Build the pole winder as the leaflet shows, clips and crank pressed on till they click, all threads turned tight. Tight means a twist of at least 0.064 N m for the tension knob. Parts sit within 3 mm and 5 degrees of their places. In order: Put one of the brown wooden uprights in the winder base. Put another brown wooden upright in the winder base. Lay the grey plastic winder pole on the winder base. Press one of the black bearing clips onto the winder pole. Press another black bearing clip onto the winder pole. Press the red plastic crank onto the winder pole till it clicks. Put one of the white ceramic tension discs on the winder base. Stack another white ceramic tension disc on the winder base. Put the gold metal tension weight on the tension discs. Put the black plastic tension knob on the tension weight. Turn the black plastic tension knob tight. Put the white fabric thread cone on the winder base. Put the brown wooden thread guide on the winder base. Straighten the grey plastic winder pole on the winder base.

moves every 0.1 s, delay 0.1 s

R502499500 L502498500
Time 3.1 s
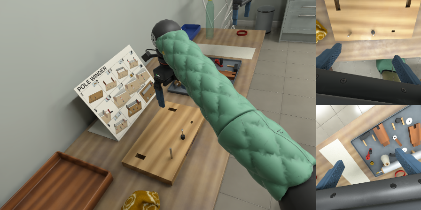C539 R592606528500600500431500428110e712568567 L499615399500600500569500572110e553588288

B500502500
B501507500
B503515500
B504522500
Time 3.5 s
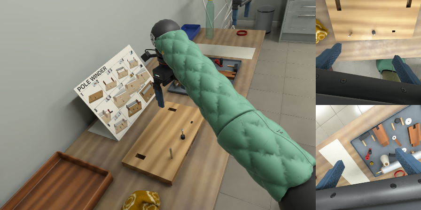C539 R590605527500600500431500428110e709568565 L497615398500600500569500572110e550588286

B505529499
B507535499
B508540500
B508546500
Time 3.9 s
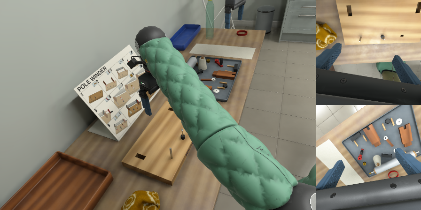C539 R578606518500600500431500428110e697568556 L484615389500600500569500572110e538588278

B509550500
B509552500
B510554500
B510553500
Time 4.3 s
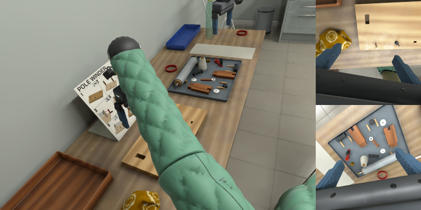C539 R560606505500600500431500428110e679568543 L466615376500600500569500572110e520588265

B510553500
B509551500
B509549499
B508543499
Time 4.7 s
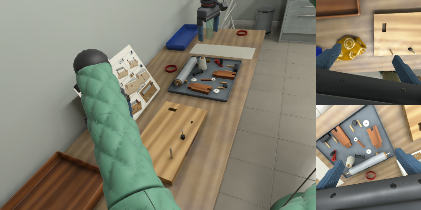C539 R542606492500600500431500428110e662568530 L448615363500600500569500572110e502588252

B507539500
B505532500
B505526500
B504519500
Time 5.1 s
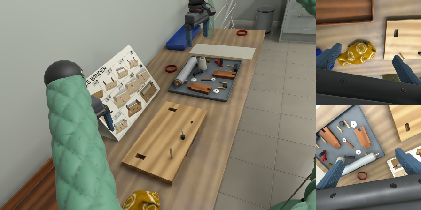C539 R530606484500600500431500428110e651568522 L436615355500600500569500572110e490587244

B502511500
hold
hold
R502498500
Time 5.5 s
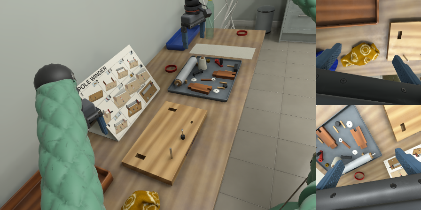C539 R528606482500600500431500428110e648568520 L434615354500600500569500572110e488587242

hold
hold
hold
hold
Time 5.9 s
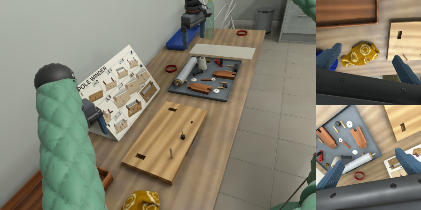C539 R528606482500600500431500428110e648568520 L434615353500600500569500572110e488588242

hold
R505506501501499502497 L502498500
R507516502503498505500
R510530505506497508489
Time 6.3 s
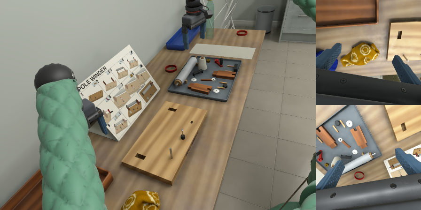C539 R529609482497600502432500427107e650570521 L434615353500600500569500572110e488588242

R513539506508496511481
R516547507509495513500e525523514
R517552508510495515494e529525514
R517553508511495515500e529529514
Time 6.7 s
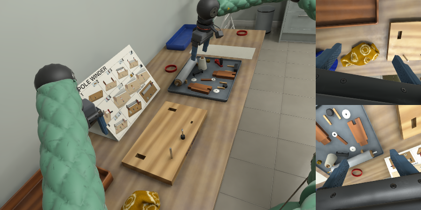C539 R535629486478596515437498422082e663579527 L434615353500600500569500572110e488588242

R518553507511494515495e527533513
R517553507511494514500e526533512
R515550507510495513500e522533510
R511548506508497510500e512531507
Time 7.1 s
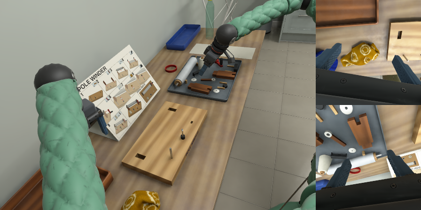C539 R541652489458586528444499417077e676592532 L434615353500600500569500572110e488588242

R506544505505498507500
R502533503503499504500
R500521502
R500509500
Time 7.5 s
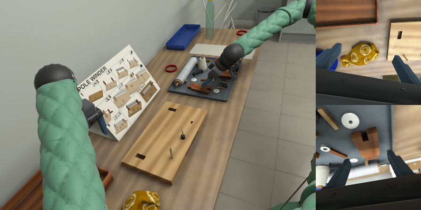C539 R542667490452582531445500416077e677601534 L433615353500600500569500572110e488588242

R501502500
hold
hold
hold
hold
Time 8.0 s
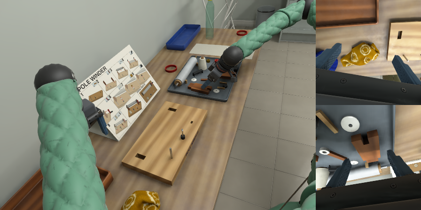C539 R542668490452582531445500416077e677601534 L434615353500600500569500572110e488588242

R502498500
R502497500
hold
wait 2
R499505501
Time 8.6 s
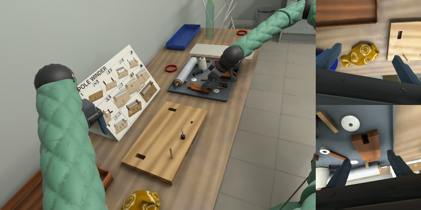C539 R542668490452582531445500416077e678601534 L434615353500600500569500572110e488588242

R497511502
R496514503
R497513503500499500500
R498512502
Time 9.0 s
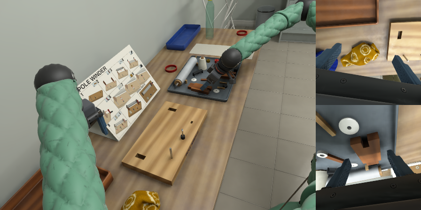C539 R540673491452582531446500416077e676604534 L434615353500600500569500572110e488588242

R498510502
R498509502e492505500
R499507501e493504500
Re495502500
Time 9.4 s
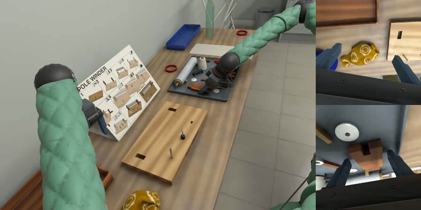C539 R539678492452582531446500416077e674606534 L434615353500600500569500572110e488588242

R502501500 L502498500
hold
R501499500500500500460
R501499500500500500460
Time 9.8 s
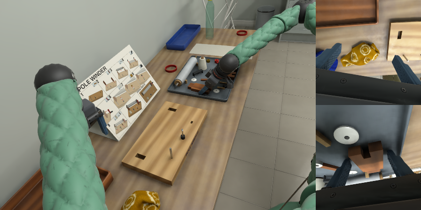C539 R539678492452582531446500416077e674606534 L434615353500600500569500572110e488588242

R501498500500500500460
R502498500500500500460
R502499500500500500490
R501499500500500500490
R501499500500500500490
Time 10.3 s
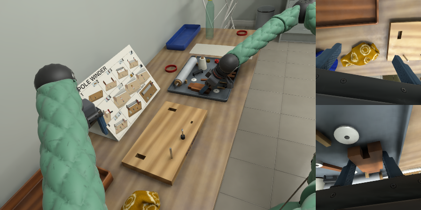C539 R539678492452582531446500416055e674606534 L434615353500600500569500572110e488588242

hold
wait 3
R501491500
R500483499499501500500
R497475496494504501500
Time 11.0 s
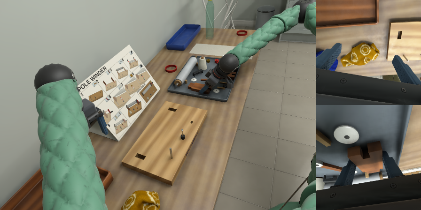C539 R539676492452582531446500416055e674605534 L434615353500600500569500572110e488588242

R493471492489507501500
R488473486482510500500
R482477481475514501500e483499498
R479479478471516501500
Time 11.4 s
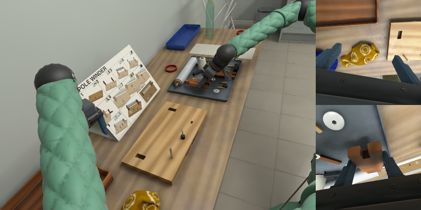C539 R535666487455587519436483425055e671602533 L434615353500600500569500572110e488588242

R478478478470517500500
R478478477470517499500
R478480476470517498500
R477481475470517497500
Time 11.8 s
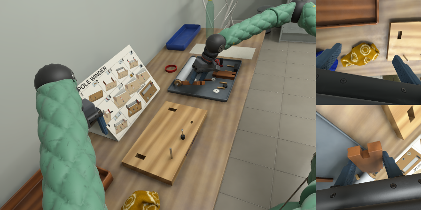C539 R525657478457590491420457458055e664606533 L434615353500600500569500572110e488588242

R476482476471517496500
R475483476471517494500e471514495
R475484475471516492500e472516495
R476485475471515490500e471519494
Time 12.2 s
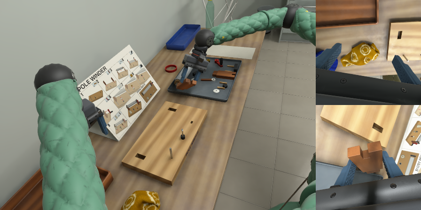C539 R513650467458583464411455500055e654611532 L434615353500600500569500572110e488587242

R476487475472514489500e470520493 Le497499506
R475487476472514488500e468521491
R475489475472513487500e468523490 Le498496505
R478497478475511488500
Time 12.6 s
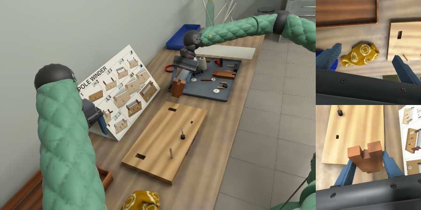C539 R502645457461569440409479535055e642618529 L434615353500600500569500572110e488587242

R482506482480509490500
R490511490488506494500
R498513496495502498500
R501508499
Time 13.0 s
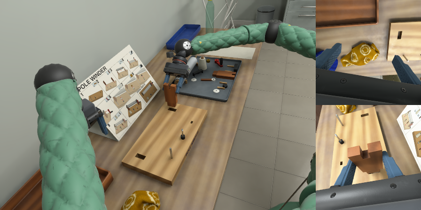C539 R495649451461558428412500547055e637627527 L434615354500600500569500572110e488587242

hold
hold
hold
hold
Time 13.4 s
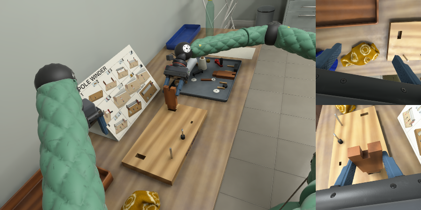C539 R495650450462557428412500547055e637627527 L434615353500600500569500572110e488587242

R501499500501500499500
R501499499502500498500
R500500498503500497500
R499501498504500495500
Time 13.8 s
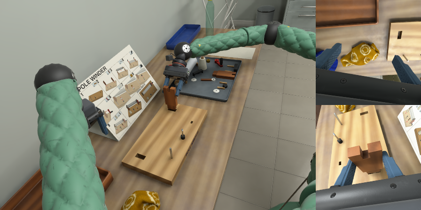C539 R494651450463560429412501547055e636625526 L434615353500600500569500572110e488587242

R499501498504500495500
R499501498503500497500
R500502499502500499500
R500502499
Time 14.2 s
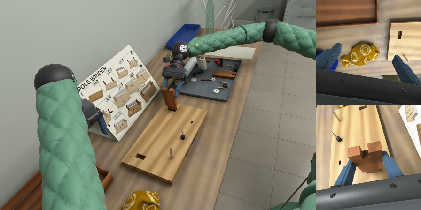C539 R493652449466565432412504547055e633622525 L434615353500600500569500572110e488587242

R501501500499500501500
R502501501498500502500
R503500502497500504500
R504500502497500504500
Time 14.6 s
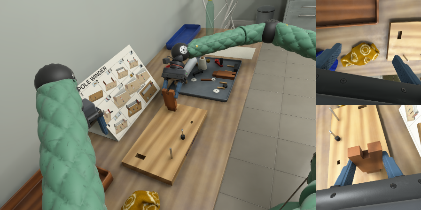C539 R493653449466564431412504547055e633623525 L434615353500600500569500572110e488587242

R505501502497500504500
R504502502498500503500
R504501502498500502500
R503501501499500502500
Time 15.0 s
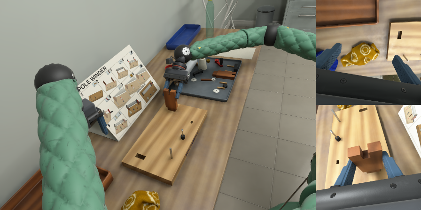C539 R494654450462559428412501547055e637629526 L434615353500600500569500572110e488587242

R502503500
R502504500
R502504500
R502504500
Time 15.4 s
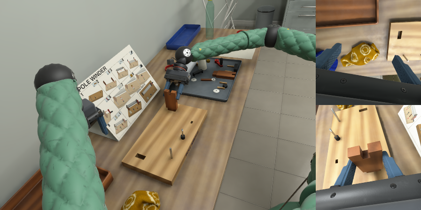C539 R495656450461558428412500547055e638631527 L434615353500600500569500572110e488587242

R501502500
R501502500
R502501500
R502501501
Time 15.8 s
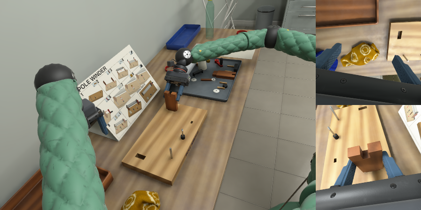C539 R495658450461558428412500547055e638632526 L434615353500600500569500572110e488587242

hold
hold
hold
R502499500500500500529
R502498500
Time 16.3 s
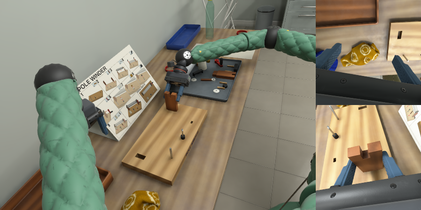C539 R495659450461557428412500547055e638632526 L434615353500600500569500572110e488587242

hold
R501498500
hold
hold
hold
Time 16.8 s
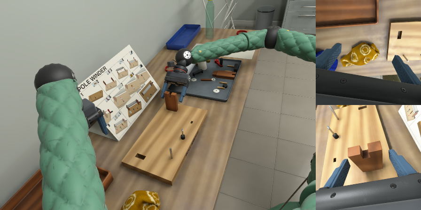C539 R495658451461557428412500547084e638632526 L434615353500600500569500572110e488587242

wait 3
R504494505e499496500
R508490511e504494502
R514484520501502499500e510494504
R520483527501505498496e519493507
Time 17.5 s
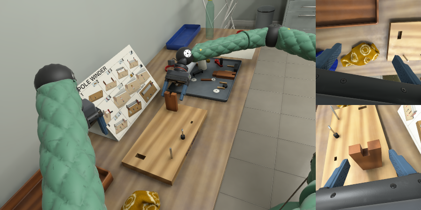C539 R496657453461557428412500548084e640630527 L434615353500600500569500572110e488587242

R529487533502511497500e536485512
R536496532503517495493
R541499534504521494500
R546502537504525493496
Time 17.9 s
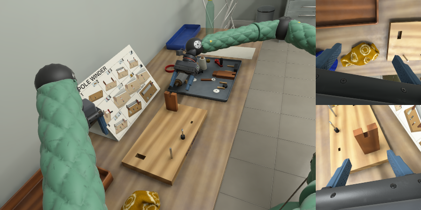C539 R510653467451563439423503564077e662620533 L434615354500600500569500572110e488588242

R547503537504526493500
R548503538504526494497e554471502
R547504537503526495500e552474499
R548503538503527496500
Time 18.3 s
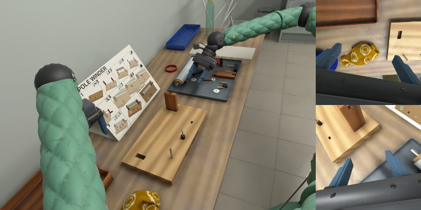C539 R529654483439570464453505588070e689607534 L434615353500600500569500572110e488588242

R549503538503527497500
R548503537502527498496
R549504539502528499500
R548502538502527500500e547505491
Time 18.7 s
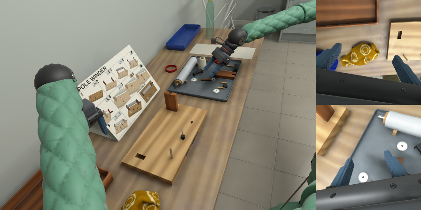C539 R550656499432573493492503600066e713606531 L434615353500600500569500572110e488588242

R549502537502527501500e544506489
R548505537502527502496e543512489
R539514532501523502500e530514491
R526523524501516501500
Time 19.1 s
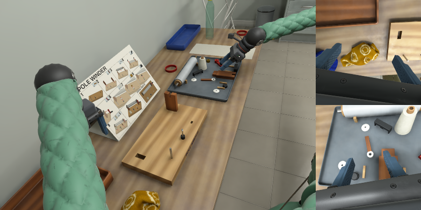C539 R571658515433571522531500595062e732610526 L434615353500600500569500572110e488587242

R512523515501509500500
R503518507
R500510501
hold
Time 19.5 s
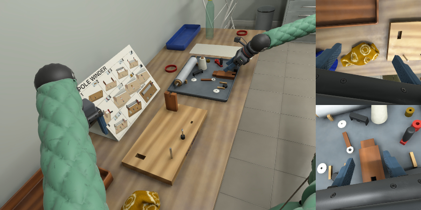C539 R575667520436571530542500591062e734613525 L434615354500600500569500572110e488587242

hold
hold
R499505501
R496511502
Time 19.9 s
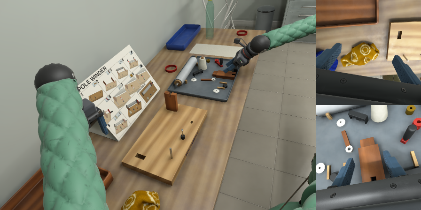C539 R575668520436571530542500591062e733614525 L434615353500600500569500572110e488588242

R495513502
R496512502500501501500
R497512502
R497511502e490500504
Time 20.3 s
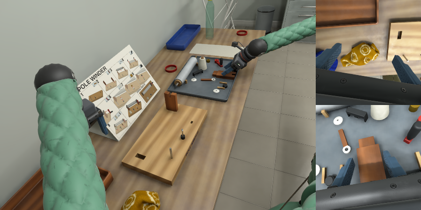C539 R573674521436571530543500590062e731616526 L434615354500600500569500572110e488588242

R497508502e490499503
R498506501
R500504500
hold
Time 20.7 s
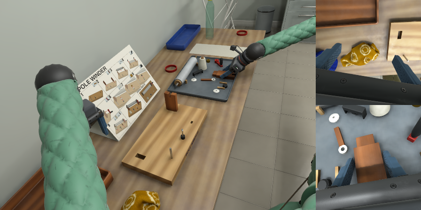C539 R571678522436571530543500590062e729616527 L434616353500600500569500572110e488588242

hold
R501499500500500500460
R501499500500500500460
R501499500500500500460
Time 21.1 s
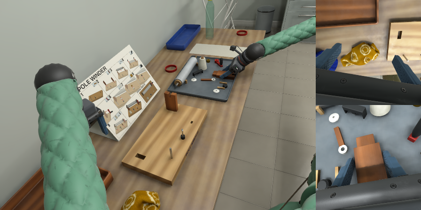C539 R571678522436571530543500590055e729616527 L434615353500600500569500572110e488588242

R501499500500500500490
R501499500500500500490
R501499500500500500490
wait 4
R501491500
R500482498499500500500
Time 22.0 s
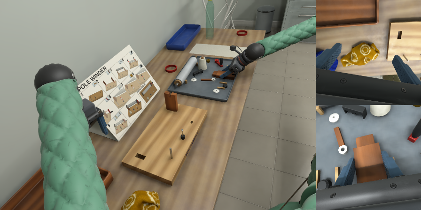C539 R571677522436571530543500590055e729616527 L434615353500600500569500572110e488588242

R496476490496501500500
R490475481493504499500
R481480467488507499500e465488510
R474486455484508499500e454488512
